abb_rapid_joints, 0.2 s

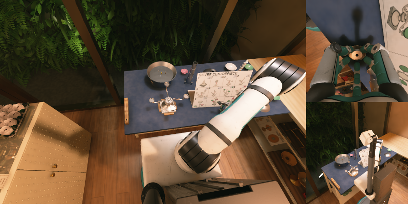R joints 58 54 96 0 30 22, 348 -467 26, 0 0 -100, 17 -99 0, 40, tips 0 -28 147, 27 -9 147, 16 22 147, -16 23 147, -26 -9 147. Torso joints 745. Base. Camera 10 174 896, 52 -7 -85, -14 -99 0
MoveAbsJ [58.3,54.1,95.5,-0.2,30.3,22.1], vmax, fine, tool0;
g_MoveTo 39.5;
Set_thumb [0.0,-28.1,146.6];
Set_index [26.6,-8.7,146.8];
Set_middle [16.2,22.0,146.8];
Set_ring [-16.2,22.7,146.6];
Set_little [-26.4,-8.7,146.7];
Set_torso [744.7];
Set_base [0.0,0.0,0.0];

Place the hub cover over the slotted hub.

MoveAbsJ [58.3,54.9,95.2,-0.1,29.7,22.1], vmax, fine, tool0;
g_MoveTo 39.6;
Set_thumb [0.0,-28.5,147.1];
Set_index [26.9,-8.8,147.0];
Set_middle [16.4,22.3,147.0];
Set_ring [-16.0,22.9,147.1];
Set_little [-27.0,-9.1,147.2];
Set_base [-0.1,0.1,0.0];
